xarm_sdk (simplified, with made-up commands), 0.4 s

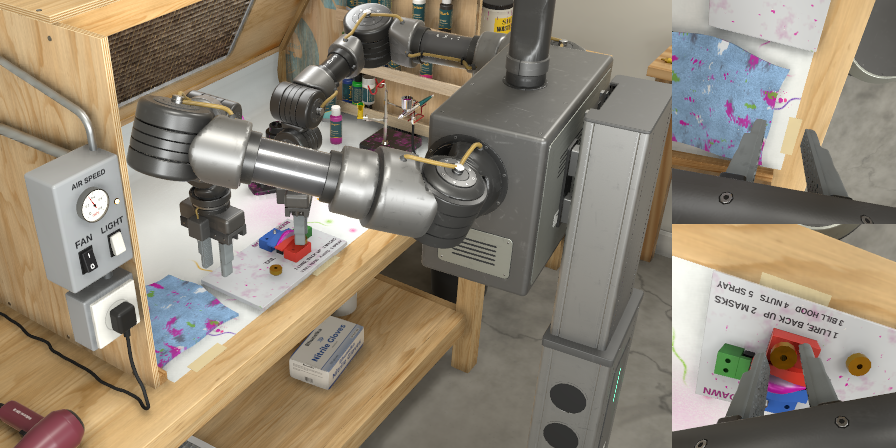R 487 -30 59, 0 0 -100, -42 91 0, 30. L 493 240 145, 0 0 -100, -99 10 0, 35. Base. Camera -316 1232 1025, 42 -73 -53, -87 -49 -1
right.set_servo_cartesian([487.0, -29.6, 59.5, 180.0, -0.1, -155.0])
right.set_gripper_position(235)
left.set_servo_cartesian([493.1, 240.1, 144.9, -179.9, -0.2, -96.0])
left.set_gripper_position(272)
base.move(0.0, 0.0, 0.0)

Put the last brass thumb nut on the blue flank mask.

right.set_servo_cartesian([487.7, -12.2, 74.5, 180.0, 0.2, -125.3])
right.set_gripper_position(258)
left.set_servo_cartesian([493.0, 240.2, 145.1, -179.9, -0.2, -96.0])
